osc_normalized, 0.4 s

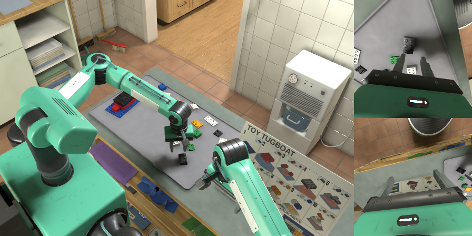R 405 -278 254, 0 0 -100, 0 100 0, 110. L 547 57 61, 0 1 -100, -78 62 1, 43. Base. Camera -74 -566 1158, 49 50 -72, 72 -69 1

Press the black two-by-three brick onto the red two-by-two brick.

[0.000, 0.000, 0.000, 0.000, 0.000, 0.000, -1.00, -0.003, -0.138, -0.013, -0.010, 0.000, 0.065, 0.23, 0.000, 0.000, 0.000]
